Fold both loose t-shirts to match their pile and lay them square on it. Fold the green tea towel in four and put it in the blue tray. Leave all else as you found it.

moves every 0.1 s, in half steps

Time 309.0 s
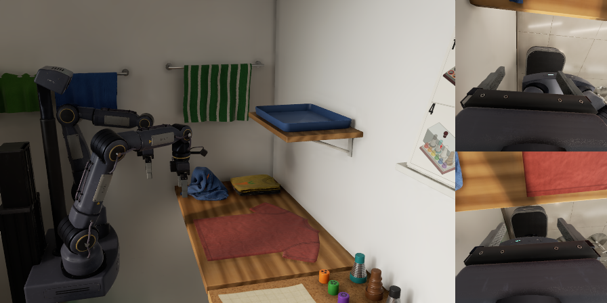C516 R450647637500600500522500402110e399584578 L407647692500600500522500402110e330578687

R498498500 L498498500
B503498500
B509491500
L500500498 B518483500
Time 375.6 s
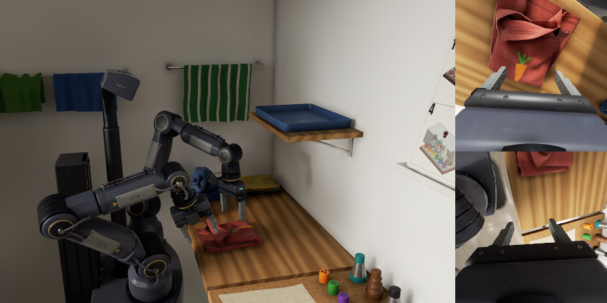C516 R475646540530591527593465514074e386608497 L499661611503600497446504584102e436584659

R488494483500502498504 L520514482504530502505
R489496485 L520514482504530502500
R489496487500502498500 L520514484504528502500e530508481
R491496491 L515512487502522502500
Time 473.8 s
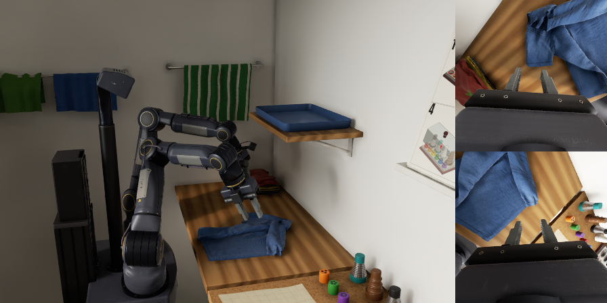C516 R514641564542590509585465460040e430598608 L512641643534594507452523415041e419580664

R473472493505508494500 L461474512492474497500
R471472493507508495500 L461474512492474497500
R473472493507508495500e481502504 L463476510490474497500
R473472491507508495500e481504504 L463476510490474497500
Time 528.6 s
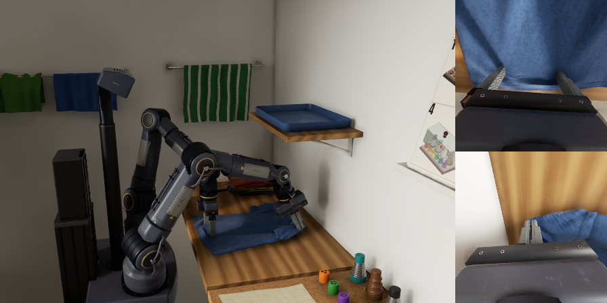C516 R560670602540591509412541474002e472591560 L476679617500600500522500403109e423580659

R500498504508518501500
R499498506510524501500
R499500506512526501500
R499500508512528501500
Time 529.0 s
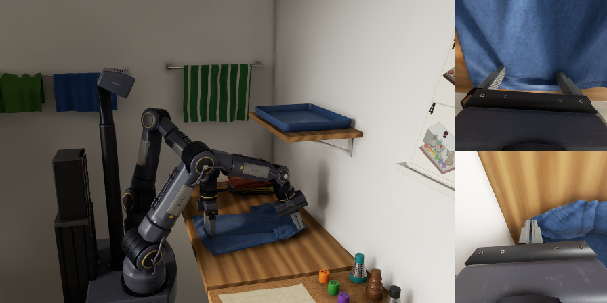C516 R560670603540591509409541493002e471591562 L476679617500600500522500403109e423580659

R501500508512528501500
R501498508512526501500
R499500508514526501500
R499500506512528501500
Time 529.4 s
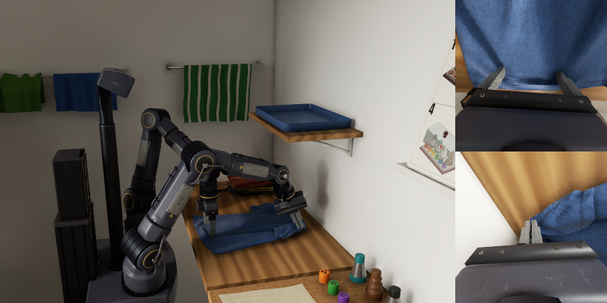C516 R561670605540591509409539512002e471591565 L476679617500600500522500403109e423580659

R499500508512528501500e503504506
R501500508512528501500e503504506
R501500506514528501500
R501500508514526501500
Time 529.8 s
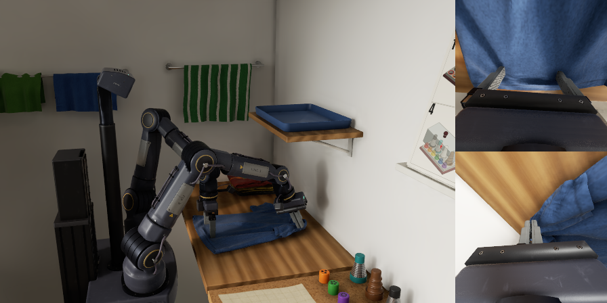C516 R561671606541591509413536535002e471592567 L476679617500600500522500403109e423580659

R499500508512528501500
R499500508512528501500
R501500508512528503500
R501500508512526503500
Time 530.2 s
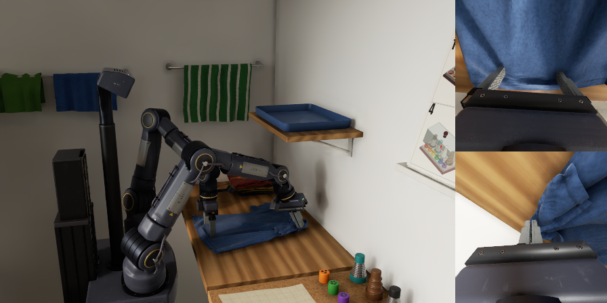C516 R561671608541591509423529557002e471592570 L476679617500600500522500403109e423580659

R501500508512526501500
R501500506514528501500
R501502508514528503500
R501502508512528503500e495504530
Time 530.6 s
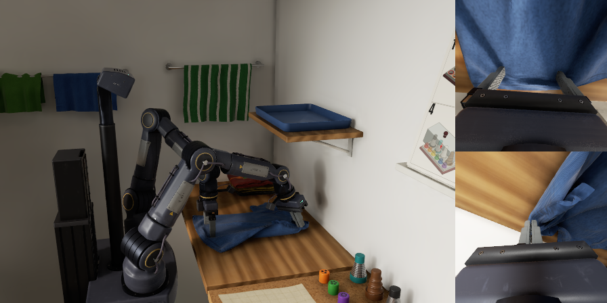C516 R562672610541591509435522572002e471593572 L476679617500600500522500403109e423580659

R501502508512526501500e492504537
R501500508512526501500e493506533
R501502506512526503500e495508530
R501500506512524501500e492510535
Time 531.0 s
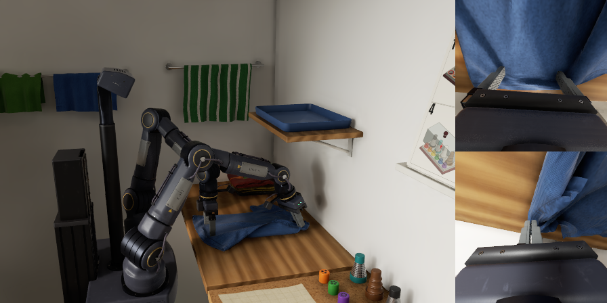C516 R563672612541591509452513587002e469594579 L476679617500600500522500403109e423580659

R501500506510520501500e490510539
R499500506506514501500
R500500502502508500500e496506520
hold
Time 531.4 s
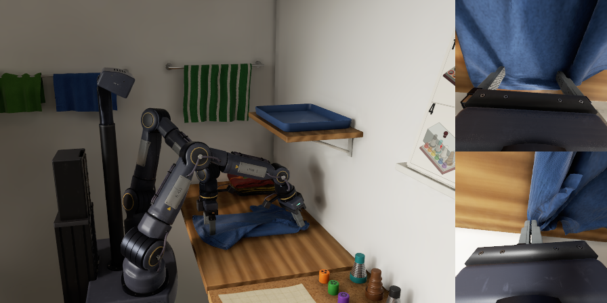C516 R563673612541591509460509591002e467595586 L476679617500600500522500403109e423580659

hold
hold
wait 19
R497494494
R493488487500498500500e492494499
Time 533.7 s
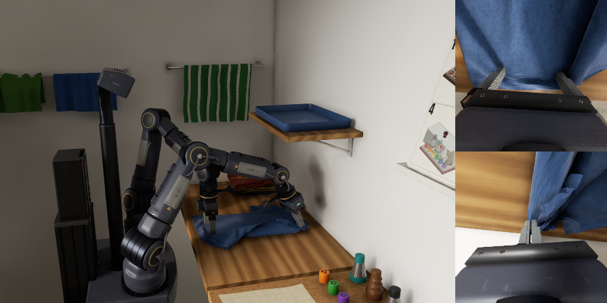C516 R563672612541591509460509591002e467595586 L476679617500600500522500403109e423580659

R490482479e486492501
R489482473498496500500e484490500
R491486467498496498500e486490497
R491492465498496498500e491490489
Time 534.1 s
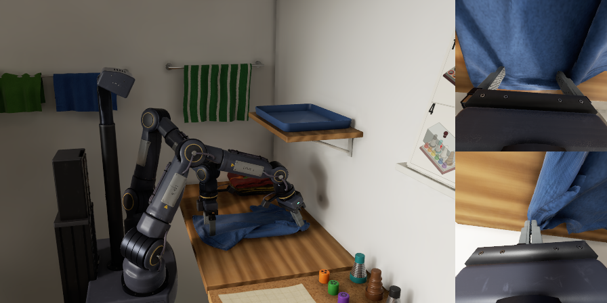C516 R561669605542590509457510590002e463593585 L476679617500600500522500403109e423580658

R494498461498496500500e498492482
R494502459496494500500
R496506459496494500500
R498510464498494500500
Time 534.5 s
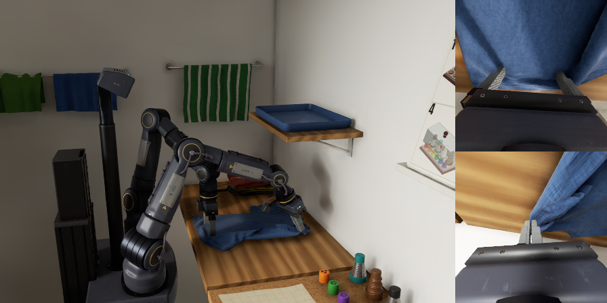C516 R560670597541591509453512588002e463591581 L476679617500600500522500402109e423580659

R501514468498494500500
R501518472496494500500
R500516480496494500500
R502514484
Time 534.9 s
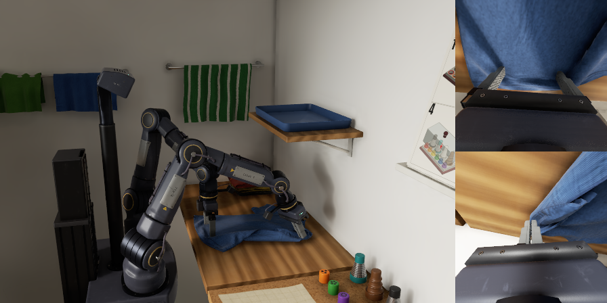C516 R561674591541591509449514585002e464590578 L476679617500600500522500402109e423580659

R501508492500498498500
hold
hold
hold
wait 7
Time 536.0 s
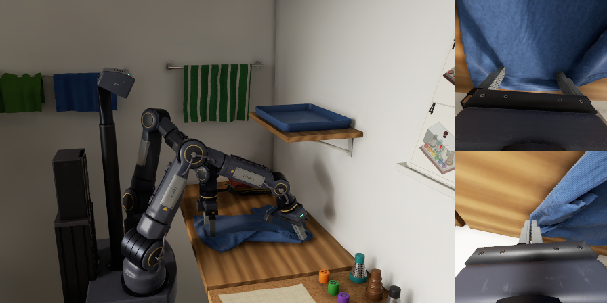C516 R561675591541591510449514585002e465590577 L476679617500600500522500402109e423580659

R498504500500500500510
R498508502500500500511
R498506502
hold
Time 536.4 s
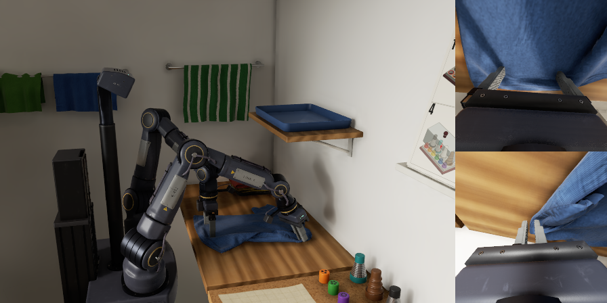C516 R561676591541591510449514585013e465591577 L476679617500600500522500402109e423580659

hold
R498500500500500500511
hold
hold
R498498502
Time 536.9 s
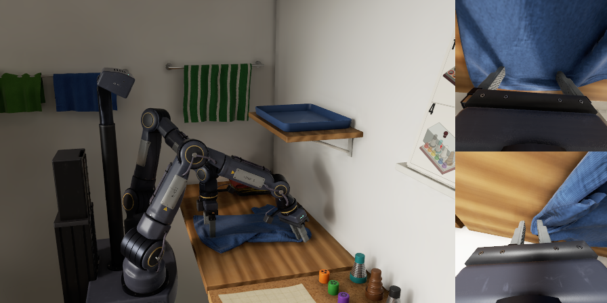C516 R561676591541591510449514585024e465591577 L476679617500600500522500402109e423580659

hold
hold
hold
R494484497498498500500
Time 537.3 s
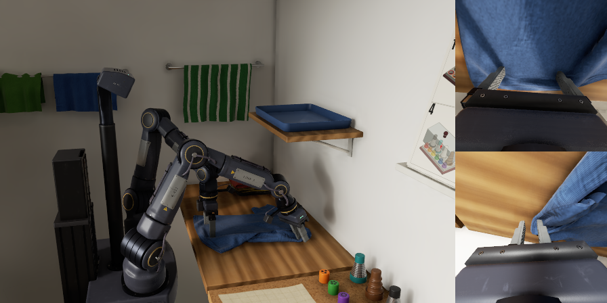C516 R561676591541591510449514585024e465591577 L476679617500600500522500402109e423580659

R490470495498496502504
R485458492496494502500
R481456488494490501500
R479458486492482503500
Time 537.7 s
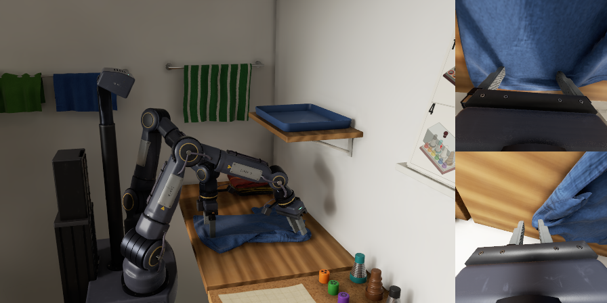C516 R558668590540591509445516582028e461588575 L476679617500600500522500402109e423580659

R481466484490474503500
R481472484488470503500
R481476484488468503500
R481478484487468505500
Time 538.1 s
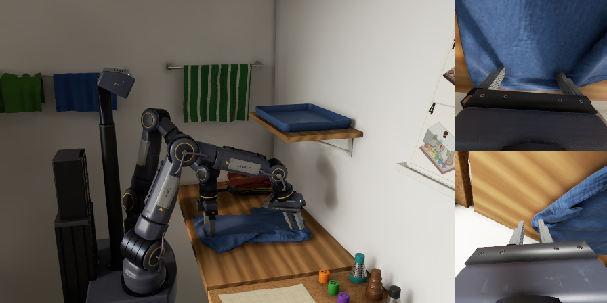C516 R554661586535593509426522564028e459585569 L476679617500600500522500402109e423580659

R480480482487470505500
R479484484486470503500
R479486486486470503503
R479488490488470503500
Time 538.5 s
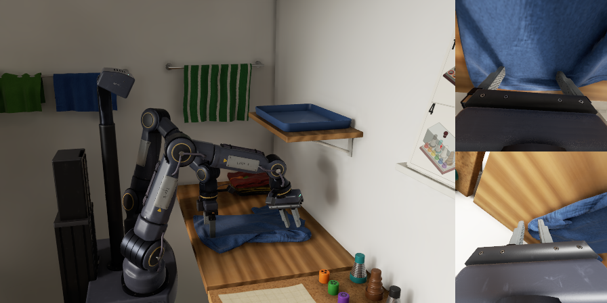C516 R550658582531595507413525543028e457584565 L476679617500600500522500402109e423580659

R479490490489468505500
R479492492491468505500
R479492492491470505500
R477492494491470505500
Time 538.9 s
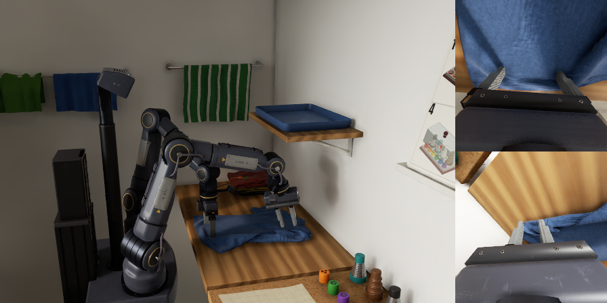C516 R545657581526596507405524519031e456583561 L476679617500600500522500402109e423580659

R475492493489468505500
R475494493489468505500
R475496493491468505503
R477496494491470505500
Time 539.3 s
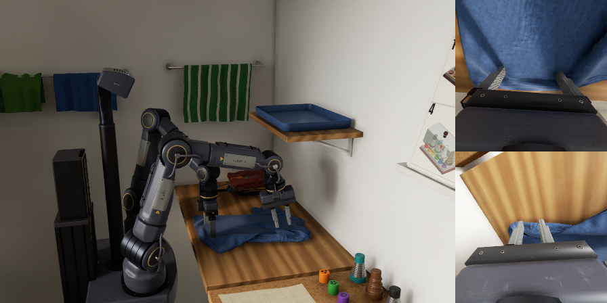C516 R540656579521598506402521494031e454582557 L476679617500600500522500402109e423580659

R479496494491472505500
R482498496493478505500
R486498497496484504500
hold
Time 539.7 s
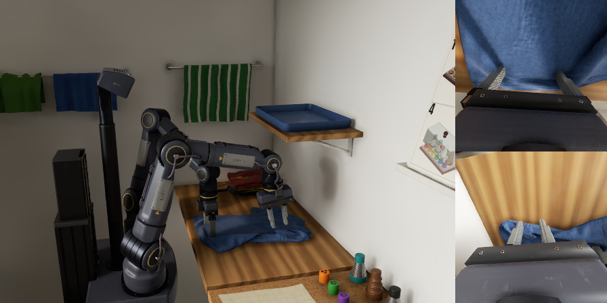C516 R537655578517598504404518478034e453582555 L476679617500600500522500402109e423580659

R496498500498498500500
hold
hold
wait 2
R499500508500494500500
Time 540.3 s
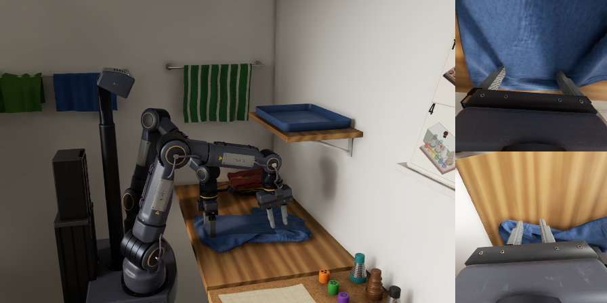C516 R537655578517598504404517478034e453582555 L476679617500600500522500402109e423580659

R502504518498486500500
R505508527496478500500
R509510531496474500500
R508510537496470502500
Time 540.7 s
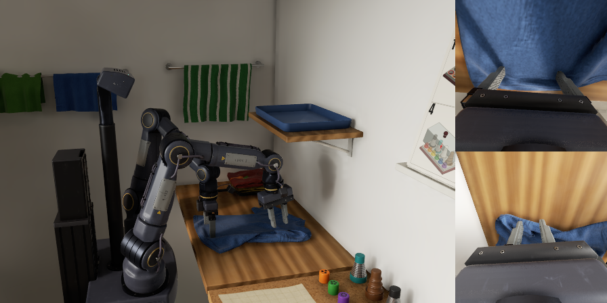C516 R539657583516599504408517464034e456583558 L476679617500600500522500402109e423580659

R508510537494468501500
R509510535494466499500
R507510533494466499497
R507510531496468500500
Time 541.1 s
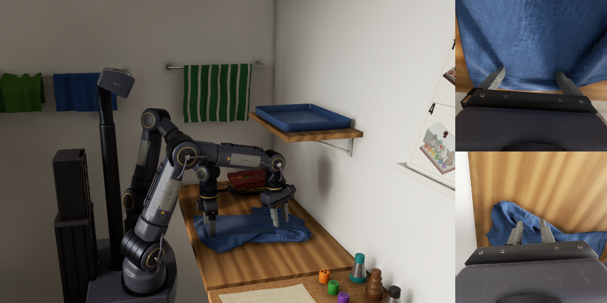C516 R540659590515599503418514444034e460585562 L476679617500600500522500402109e423580659

R507510529496468502500
R505508527494466501497
R503508526494466501500
R504508524496468500500
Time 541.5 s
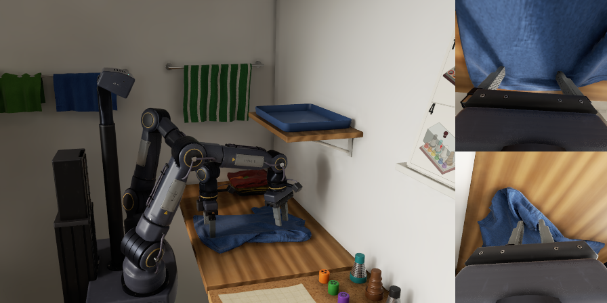C516 R542662597513599503437510423031e464587565 L476679617500600500522500402109e423580659

R504510522496468502500
R504508522496466502500
R504506522496468502500
R502506520496468502500
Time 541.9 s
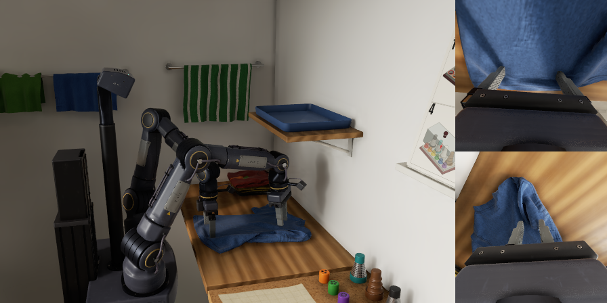C516 R543664602511599503457507410031e467589567 L476679617500600500522500402109e423580659

R502508518496468502500
R502508516498468502500
R503504514498470502500
R501502510498476502500
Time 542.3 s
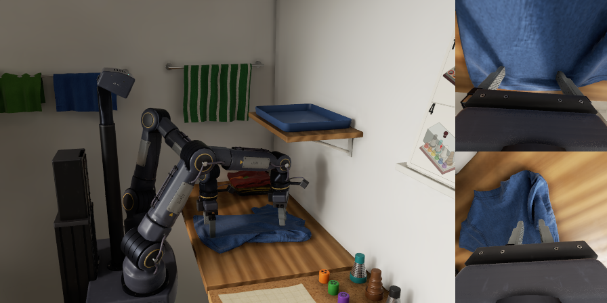C516 R544666605509600502480504402031e471592568 L476679617500600500522500402109e423580659

R499502506498484500500
R498502504498492500500
hold
hold
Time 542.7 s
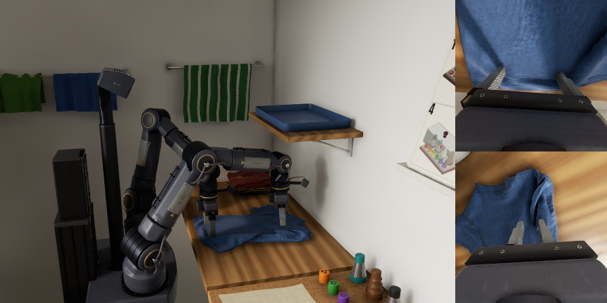C516 R544666606508600502488503401031e472592569 L476679617500600500522500402109e423580659

hold
R500504500500500500497
R502512500500502500500
R502524500
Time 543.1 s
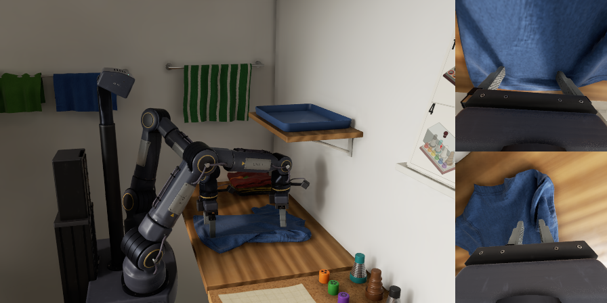C516 R545668606508600502487503401031e472593569 L476679617500600500522500402109e423580659

R502530500500504502500
R502532500500504502495
R500530500
R498526498500502500500
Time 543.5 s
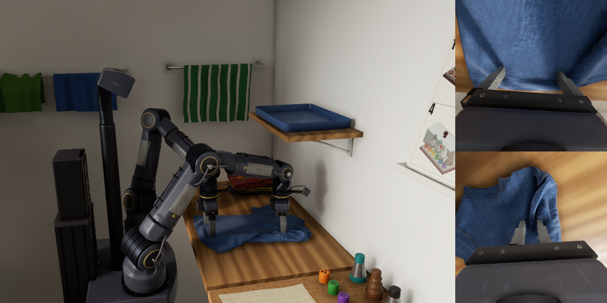C516 R545675606507600501485502401024e474595571 L476679617500600500522500402109e423580659

R498518500
R498508500
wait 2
R498500500500500500492
hold
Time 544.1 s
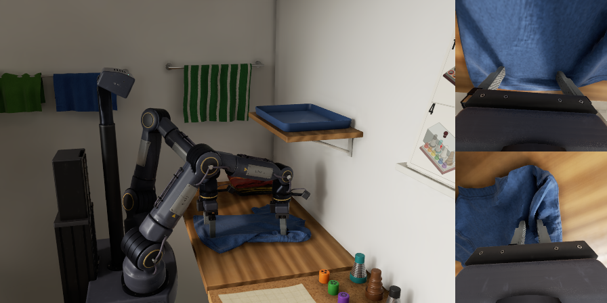C516 R545677606507600501484502401023e475595571 L476679617500600500522500402109e423580659

R498500500500500500492
hold
hold
hold
R500498502502500500495
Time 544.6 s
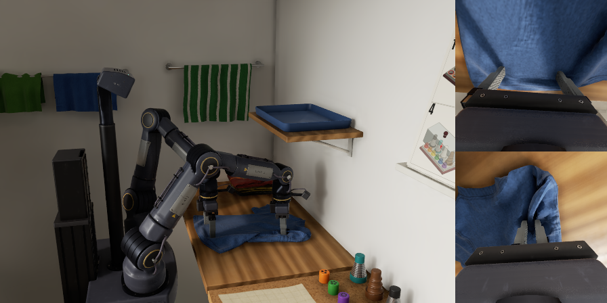C516 R545677606507600501484502401016e475595571 L476679617500600500522500402109e423580659

R500498504
R500500504500500500496
R499500506
R499498506500500500497
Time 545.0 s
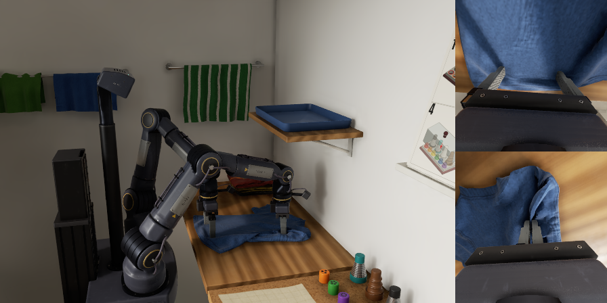C516 R546677607507600501484502401004e475595571 L476679617500600500522500402109e423580659

R499498506
hold
R498500504
hold
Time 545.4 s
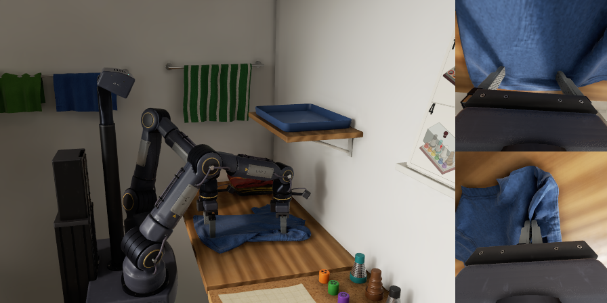C516 R546677608506600501484502401002e475596572 L476679617500600500522500402109e423580659

hold
hold
hold
R500492500500502500500
R500484500500506500500
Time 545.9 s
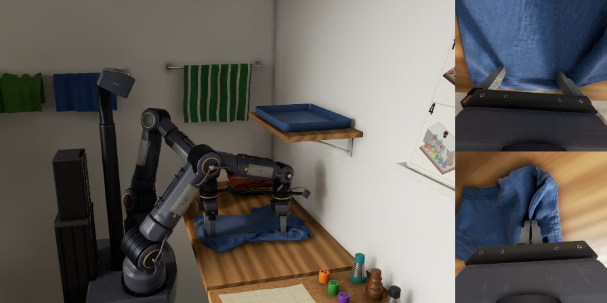C516 R546676608506600501483502401002e475596572 L476679617500600500522500402109e423580659

R500476502500508498500
R500472504500510498500
R501474508502516500500
R505478511502520500500
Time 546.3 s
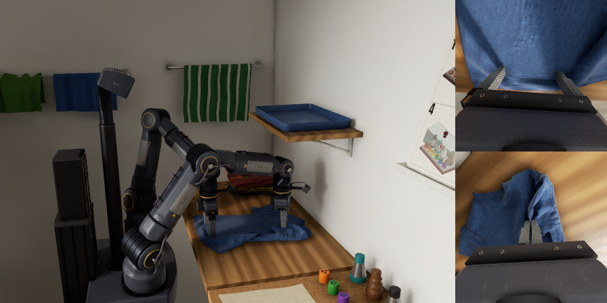C516 R546672609507600502475503403002e474595573 L476679617500600500522500402109e423580659

R505480515502522500500
R504484517502522500500
R505488515500518500500
R503494510500514500500
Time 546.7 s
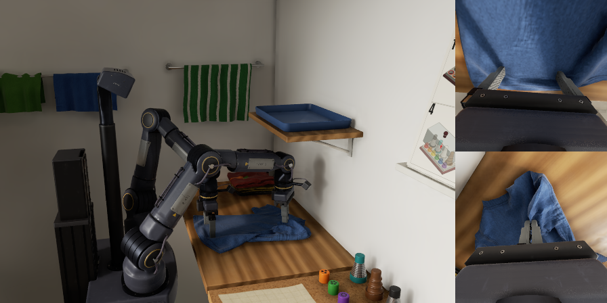C516 R548668613507600501460504409002e475596576 L476679617500600500522500402109e423580659

R501496506
hold
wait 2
R500500502500504500500
R502502504502510500500
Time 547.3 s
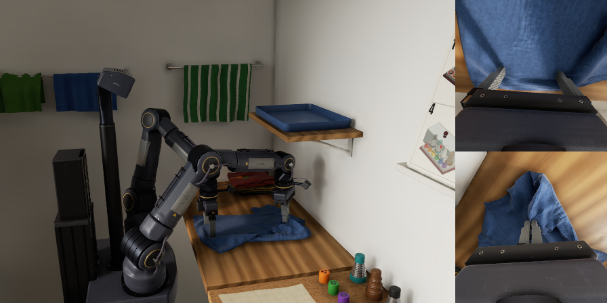C516 R548668613507600501457504410002e475597577 L476679617500600500522500402109e423580659

R503506506502516500500
R503510508502518500500
R503514508500520500500
R505518509500522500500
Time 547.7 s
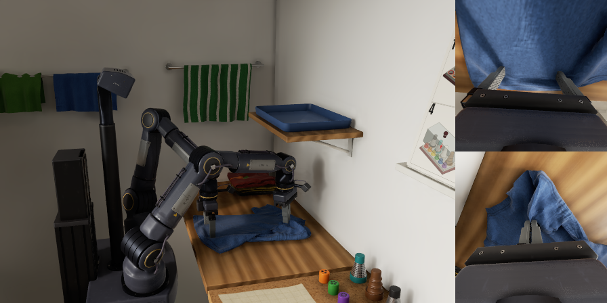C516 R549670615507600501445505416002e476599579 L476679617500600500522500402109e423580659

R505522509502520500500
R503522506502518500510
R502514502502512500500
R500504500500506500518
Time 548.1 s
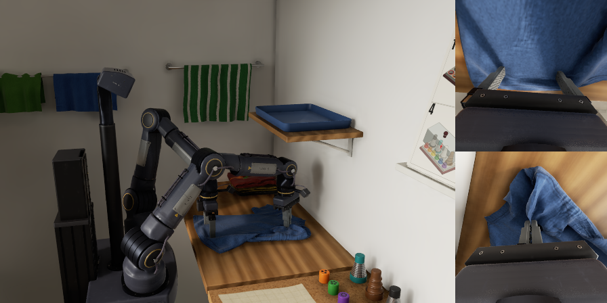C516 R550675616506600501436505424002e478601581 L476679617500600500522500402109e423580659

hold
hold
R498498500
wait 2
R498482500
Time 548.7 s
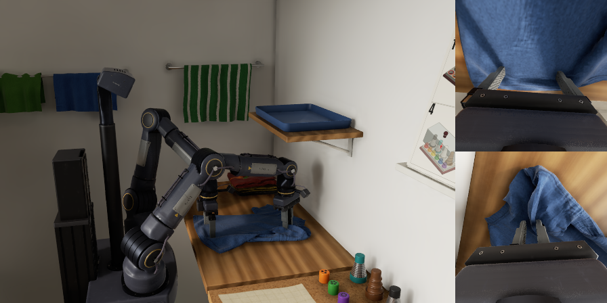C516 R550675616506600501434505425020e478601581 L476679617500600500522500402109e423580659

R496464500500496500504
R492454497500490500500
R489456493500484500505
R485466486498478500500
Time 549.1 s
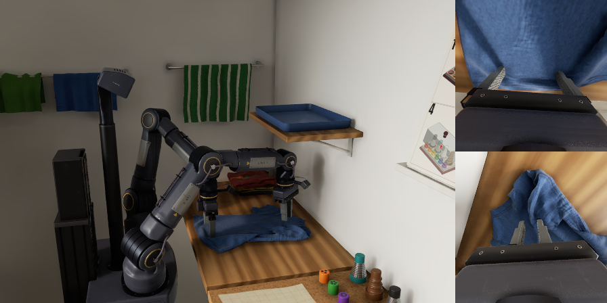C516 R549666615507600502441505419025e476599579 L476679617500600500522500402109e423580659

R478474480498472500500
R471480471498468502500
R468482463498468502500
R464486458498468502500
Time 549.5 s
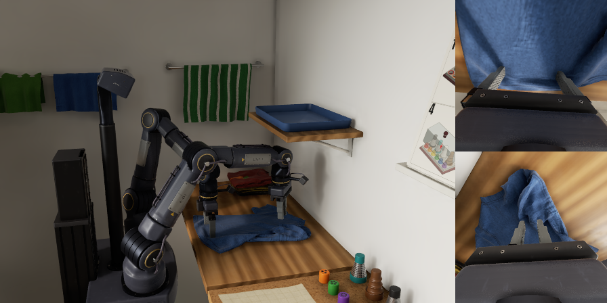C516 R543662608505600501462503408025e472593573 L476679617500600500522500402109e423580659

R458486458498468500503
R452488455498468502500
R450490453498468502505
R452492453498468502500
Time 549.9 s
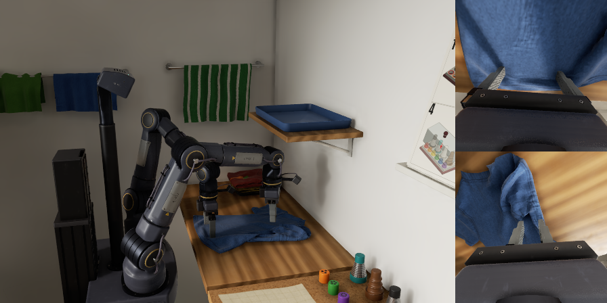C516 R533660598504600501485502401030e464587562 L476679617500600500522500402109e423580659

R450494455498468502500
R449498463498470502500
R449498465498470502500
R447500469498468502500
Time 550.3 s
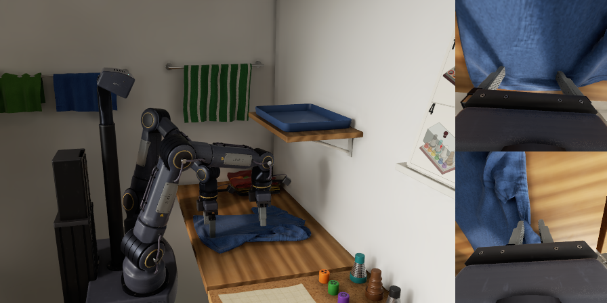C516 R523659590503600501509501400030e456583552 L476679617500600500522500402109e423580659

R445502468498468502503
R443504470498468502500
R441506470500468502500
R437508470500468502500
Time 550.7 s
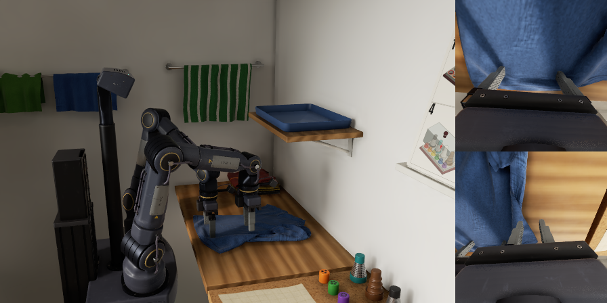C516 R512661584502600501530500405033e448581542 L476679617500600500522500402109e423580659

R435510469498468502500
R436510474498470502500
R440510476498472502500
R450510481500478502500
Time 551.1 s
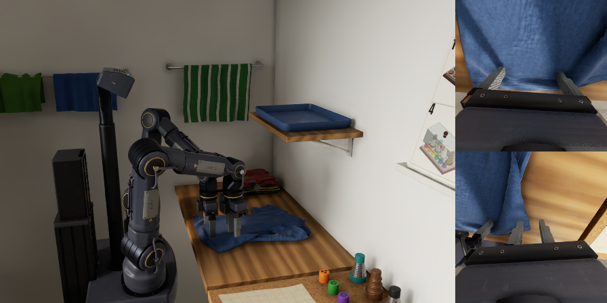C516 R497663577501600500553500415033e439581533 L476679617500600500522500402109e423580659

R463508486500486502500
R479504492500492502500
hold
hold
hold
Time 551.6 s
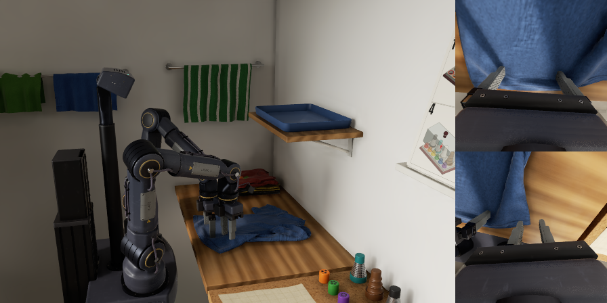C516 R494664576500600500557500418033e436581529 L476679617500600500522500402109e424580659

R498498500502494500500
R498498500504488498500
R498500500506482499500
R496500502510476499500
